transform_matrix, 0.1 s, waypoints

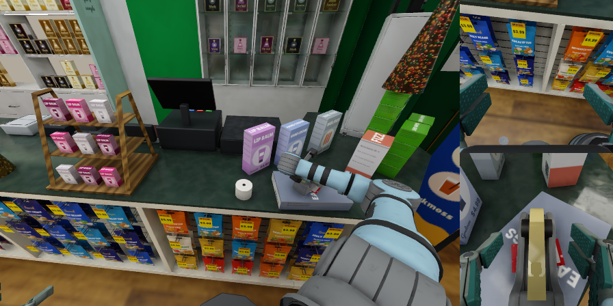R 280 -651 112, -6 -79 -62, -100 8 0, 90. L 527 233 72, 62 -53 -58, -62 -78 5, 120. Camera 88 -57 596, 63 -52 -58, -64 -77 0
right matrix: -0.050 -0.997 -0.061 0.280 -0.614 0.079 -0.786 -0.651 0.788 -0.002 -0.616 0.112; gripper: 0.090
left matrix: 0.484 -0.619 0.619 0.527 -0.329 -0.784 -0.526 0.233 0.811 0.051 -0.583 0.072; gripper: 0.120

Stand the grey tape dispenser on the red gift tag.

right matrix: 0.016 -1.000 0.025 0.304 -0.622 -0.030 -0.782 -0.622 0.783 -0.003 -0.622 0.180
left matrix: 0.484 -0.619 0.619 0.527 -0.329 -0.784 -0.527 0.234 0.811 0.051 -0.583 0.072
